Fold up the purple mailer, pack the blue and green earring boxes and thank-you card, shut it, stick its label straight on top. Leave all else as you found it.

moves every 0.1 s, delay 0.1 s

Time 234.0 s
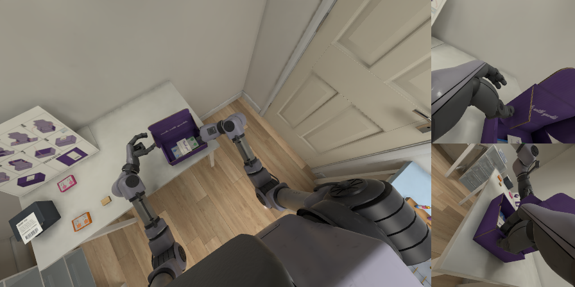C572 R489676317464591520414476455004t515538624i521556625m505558625r488543556l472540550e559647249 L427656308562534571575500434051t515486625i523420626m505420625r489460566l473462560e466647192

hold
L506500506500510500500t500501500i500502500m500501501
L511500512500520500500t500496500i499505500m500504501
L511498514500524500500i499505500m500505501
L512499512500524500500t500495500i499506500m500505500
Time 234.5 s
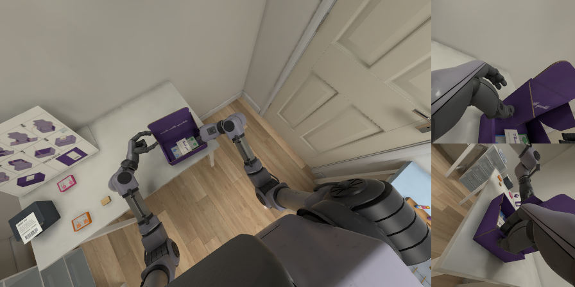C572 R489676318464591520414476455004t515538624i521556625m505558625r488543556l472540550e559647250 L430656311574534558562500421046t515484624i523423626m505422626r489460566l473462560e460646196

L511500510500522500500t500496500i499507500m500506500
L508500509500518500500t500496500i499507500m500506500
L506499507500510500500t500496500i499507500m500506500
L505499506t500496500i499507499m500506499
L505500504t501501500i499507499m500506499
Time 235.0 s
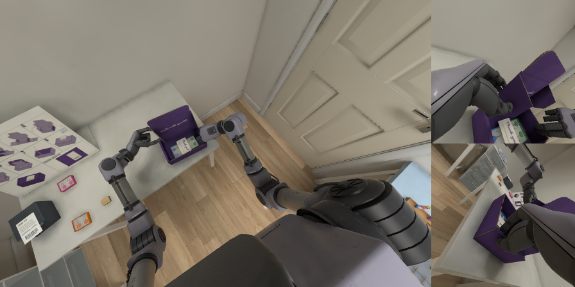C572 R489676318464591520414476455004t515538624i521556625m505557625r488543556l472540550e559647249 L435655314588534533535501406031t514478624i522434626m505431626r489460566l473462560e448641208

L505501503i500501500m500506500
L505501504
L505501504t500498500i500501500m500499500
L504501504t500491499i500505499m500502499r500500499l500500499
L504501504r500500498l500500498
